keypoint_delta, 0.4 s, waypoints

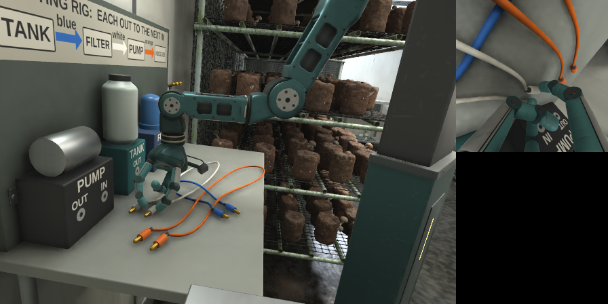R -142 316 588, -14 78 -61, -18 -63 -76, 33, tips 0 30 106, 19 11 153, -19 11 153. Base. Camera 333, 3 28 96, 100 -9 0

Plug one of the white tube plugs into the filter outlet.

R501510502500497496501502503t500499500i501500501m499500501 B500500500
